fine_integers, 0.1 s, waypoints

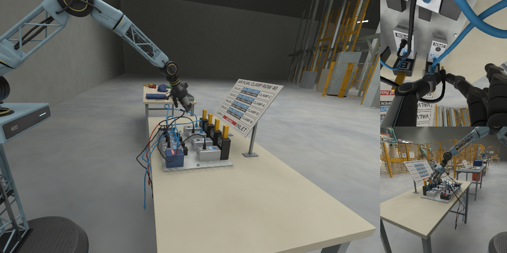R 930 238 1059, 47 24 -85, -29 95 10, 6, tips 0 -16 175, 30 99 175, 0 13 178, -30 106 172. Base. Camera 681 -839 1309, 24 92 -32, 97 -23 5
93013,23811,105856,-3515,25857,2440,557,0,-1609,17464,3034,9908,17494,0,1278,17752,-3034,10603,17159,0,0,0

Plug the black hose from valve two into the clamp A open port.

93985,23578,100856,-3517,25793,2444,0,0,1388,15867,3034,9890,17505,0,-3420,14560,-3034,10894,16926,-8,-1,-1
